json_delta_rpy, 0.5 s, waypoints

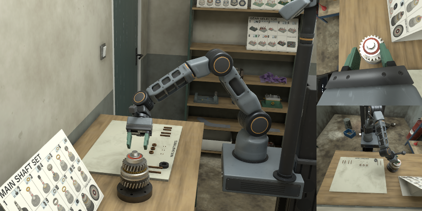R 514 290 193, -3 78 -63, 100 4 0, 52. Base. Camera 269 1510 793, 13 -93 -34, -99 -15 2

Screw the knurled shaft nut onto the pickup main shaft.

{"arm": {"position": {"x": -28.1, "y": -75.9, "z": -13.5}, "rotation": {"roll": -15.9, "pitch": -0.8, "yaw": 41.4}, "grip": 0.59}, "base": {"forward": 0.1, "left": 0.0, "turn_left": 0.0}}
